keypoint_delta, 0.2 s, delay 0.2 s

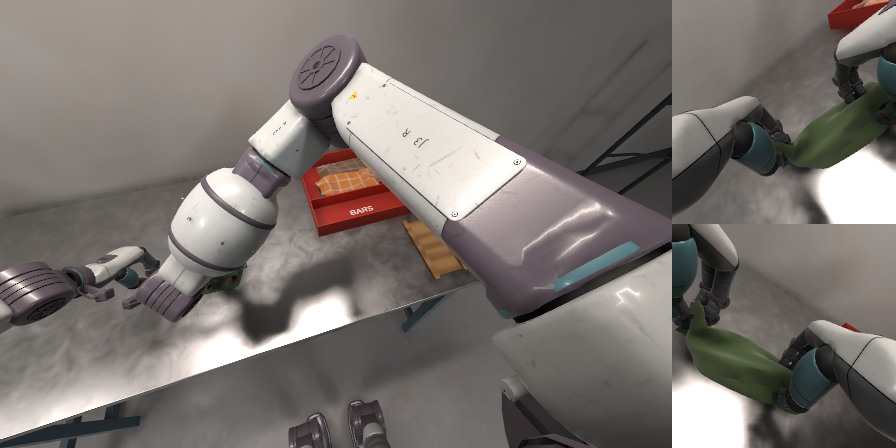R -337 639 282, -2 100 8, -12 -8 99, 39, tips 21 28 153, 30 88 155, 6 88 154. L -507 628 260, 4 100 0, 6 -1 -100, 0, tips 14 -52 151, 32 -63 153, 5 -71 155. Base. Head -14 54. Camera 673, 0 81 58, 100 0 0

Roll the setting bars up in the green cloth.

R499501500502500496501500505t500500500i500500500m500500500 L500501500500500500500500500t511473488i496516493m501513494 B500500500 E501500
